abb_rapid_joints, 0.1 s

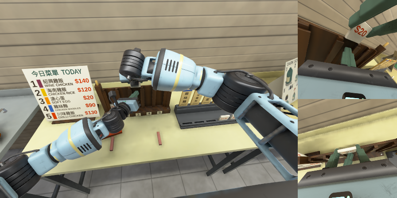R joints 107 9 -82 83 -135 84 72, 641 6 1039, 66 0 -75, 0 -100 0, 51. L joints 69 25 -68 97 -22 -37 -86, 633 6 965, 88 -46 -10, -40 -85 34, 0. Torso joints 447. Base. Head -7 44. Camera 172 -9 1364, 71 -8 -69, -11 -99 0
T_ROB_R: MoveAbsJ [107.1,9.4,-81.5,82.7,-135.3,83.7,72.2], vmax, fine, tool0;
T_ROB_R: g_MoveTo 50.8;
T_ROB_L: MoveAbsJ [69.2,24.5,-68.4,96.9,-21.9,-37.3,-85.7], vmax, fine, tool0;
T_ROB_L: g_MoveTo 0.0;
Set_torso [446.8];
Set_base [0.0,0.0,0.0];
Set_head [-6.5,44.0];

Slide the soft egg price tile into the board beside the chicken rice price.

T_ROB_R: MoveAbsJ [106.5,9.4,-81.9,82.4,-135.8,83.1,72.3], vmax, fine, tool0;
T_ROB_R: g_MoveTo 39.8;
Set_base [0.0,-0.2,0.0];
